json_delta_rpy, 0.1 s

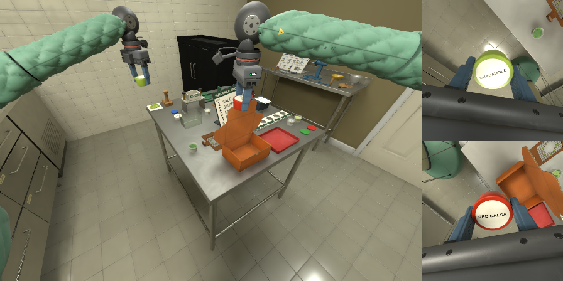R 634 -30 385, 0 0 -100, 96 27 0, 58. L 809 410 386, 0 0 -100, -32 -95 0, 57. Base. Camera 150 15 605, 77 9 -63, 12 -99 0

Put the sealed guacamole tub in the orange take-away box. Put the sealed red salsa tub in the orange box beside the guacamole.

{"right": {"position": {"x": -0.1, "y": 0.8, "z": 0.1}, "grip": 0.50}, "left": {"position": {"x": -0.1, "y": 0.8, "z": -0.2}, "grip": 0.50}, "base": {"forward": -0.7, "left": -20.8, "turn_left": 0.9}}
